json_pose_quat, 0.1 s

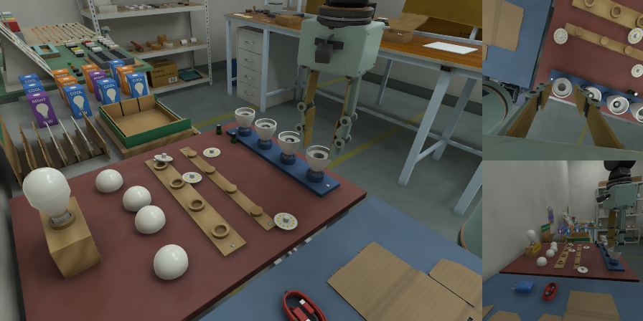R 343 -409 113, 0 0 -100, 17 -98 0, 59. Base. Camera 813 -87 436, -51 -65 -57, -79 61 0
{"arm": {"position": [0.343, -0.409, 0.113], "rotation": [0.002, 0.996, 0.087, 0.001], "gripper": 0.059}, "base": [0.000, 0.000, 0.000]}

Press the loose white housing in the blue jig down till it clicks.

{"arm": {"rotation": [0.002, 0.996, 0.087, 0.002], "gripper": 0.044}}
